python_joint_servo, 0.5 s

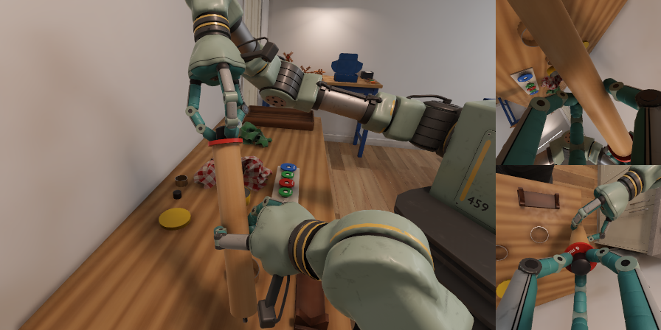R joints 99 35 -55 70 -127 142 140, 546 -189 362, 0 49 -87, 83 48 27, 24, tips 0 -18 146, 22 8 146, -14 12 146. L joints 67 20 -54 103 -121 70 59, 526 -109 228, 19 -86 -47, 98 17 10, 26, tips 0 47 146, 5 -6 143, -5 -6 143. Torso joints 322. Base. Camera 632 210 513, -27 -85 -46, -96 29 3
right.servo_j([1.735, 0.606, -0.964, 1.229, -2.220, 2.478, 2.436])
right.gripper.move(0.024)
right.move_thumb(0.000, -0.018, 0.146)
right.move_index(0.022, 0.008, 0.146)
right.move_middle(-0.014, 0.012, 0.146)
left.servo_j([1.173, 0.343, -0.935, 1.805, -2.109, 1.214, 1.032])
left.gripper.move(0.026)
left.move_thumb(0.000, 0.047, 0.146)
left.move_index(0.005, -0.006, 0.143)
left.move_middle(-0.005, -0.006, 0.143)
torso.move(0.322)
base.move(0.000, 0.000, 0.000)

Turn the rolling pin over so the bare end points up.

right.servo_j([1.782, 0.612, -0.999, 1.184, -2.216, 2.507, 2.392])
right.gripper.move(0.068)
right.move_thumb(0.000, -0.043, 0.147)
right.move_index(0.038, 0.021, 0.146)
right.move_middle(-0.037, 0.022, 0.147)
left.servo_j([1.173, 0.345, -0.937, 1.817, -2.127, 1.212, 1.048])
left.gripper.move(0.022)
left.move_thumb(0.000, 0.018, 0.138)
left.move_index(-0.018, 0.010, 0.123)
left.move_middle(0.018, 0.010, 0.123)
